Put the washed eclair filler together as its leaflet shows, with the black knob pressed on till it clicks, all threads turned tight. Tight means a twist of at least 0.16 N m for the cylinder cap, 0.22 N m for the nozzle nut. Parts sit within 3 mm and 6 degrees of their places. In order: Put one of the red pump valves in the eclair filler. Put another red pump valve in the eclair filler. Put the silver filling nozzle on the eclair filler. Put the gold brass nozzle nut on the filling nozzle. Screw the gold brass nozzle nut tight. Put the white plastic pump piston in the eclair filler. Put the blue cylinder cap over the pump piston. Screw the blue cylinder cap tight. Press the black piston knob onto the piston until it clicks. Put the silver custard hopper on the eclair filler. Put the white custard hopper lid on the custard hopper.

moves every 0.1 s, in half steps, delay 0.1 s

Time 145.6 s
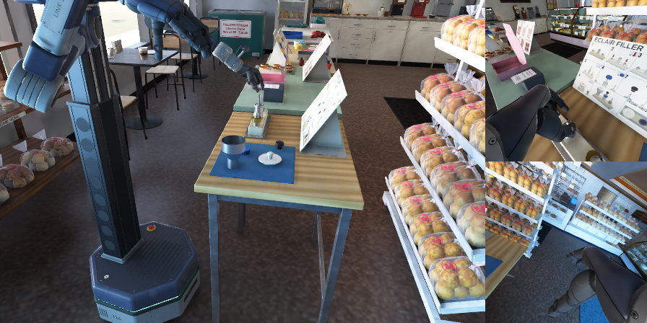C529 R467535431523596514595481474096t515488623i521606624m504606625r487607622l472604602e386554428 L521613630545583468441501419016t515474625i515432626m507456574r490459566l478460559e425548673

Lt500532500i505469499m497458548l501501501
Lt501530497i504475498m499443539
Li506483497m502451517
Li505492498
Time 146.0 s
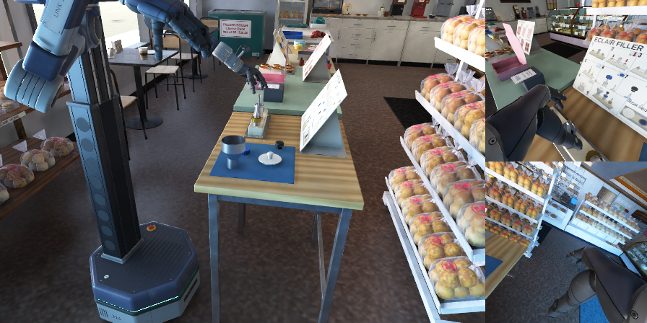C529 R467535431523596514595481474096t515488623i521606624m504606625r487607622l472604602e386555428 L521613630545583468441501419087t515507624i519399626m504411625r490460566l479461560e425548673

Lm502490499
hold
hold
L497482492500502500500t500490501i500507501m500507500
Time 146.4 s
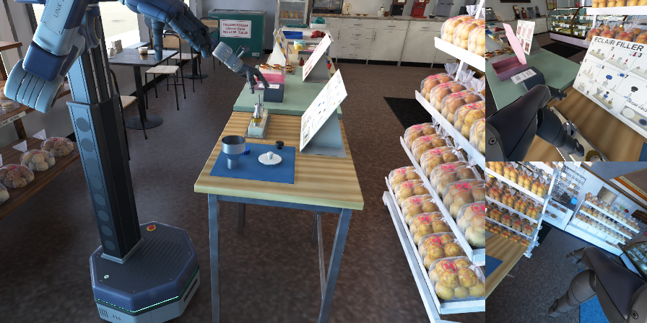C529 R467535431523596514595481474096t515488623i521606624m504606625r487607622l472604602e386555428 L521613630545583468441501419096t515512623i524395624m506394625r490460566l479461560e425548673

L495468479500504500500i500512501m500512500
L487472455500506500500t500491501i500511500m500512500
L481484432500508500500t499493500m500505500e530508495
L477498414500510500500m500504500e540524492
